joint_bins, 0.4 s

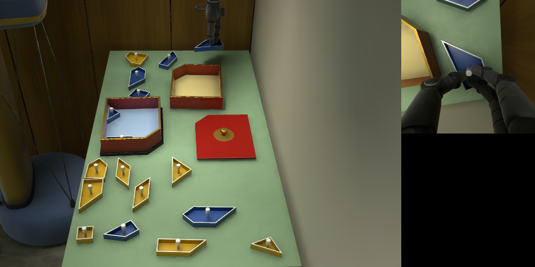R joints 87 11 -111 71 -69 4 87, 871 15 933, 0 0 -100, 43 90 0, 3, tips 0 -14 177, 15 15 179, -15 9 177. Torso joints 882. Base. Camera 349 -1903 1955, 19 76 -62, 97 -23 2

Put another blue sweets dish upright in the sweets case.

134 166 122 193 135 110 127 0 128 128 128 128 128 128 128 128 128 128 128 128 128
